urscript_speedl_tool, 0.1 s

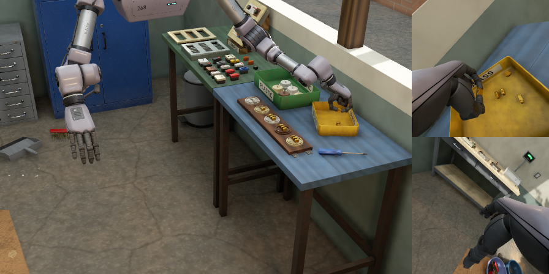R -355 822 1337, 0 100 0, 42 0 -91, 96, tips 15 -12 123, 26 105 124, 5 106 125, -16 106 122, -40 102 103. L 554 1003 1920, -1 100 0, -100 -1 1, 2, tips 12 -34 107, 22 -58 109, 5 -45 63, -12 -43 56, -28 -40 51. Base. Camera 1820, 0 50 86, 100 0 0

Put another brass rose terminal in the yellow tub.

speedl(in_tool([0.000, 0.000, 0.000, 0.00, 0.00, 0.00]), a=5) # right
rq_move(0) # right
set_thumb([0.000, 0.000, 0.000]) # right
set_index([0.000, 0.000, 0.000]) # right
set_middle([0.000, 0.000, 0.000]) # right
set_ring([0.000, 0.000, 0.000]) # right
set_little([0.000, 0.000, 0.000]) # right
speedl(in_tool([0.004, -0.007, 0.114, 0.00, 0.01, 0.06]), a=5) # left
rq_move(255) # left
set_thumb([0.000, 0.000, 0.000]) # left
set_index([0.000, 0.000, 0.000]) # left
set_middle([0.000, 0.000, 0.000]) # left
set_ring([0.000, 0.000, 0.000]) # left
set_little([0.000, 0.000, 0.000]) # left
set_base([0.000, 0.000, 0.00])
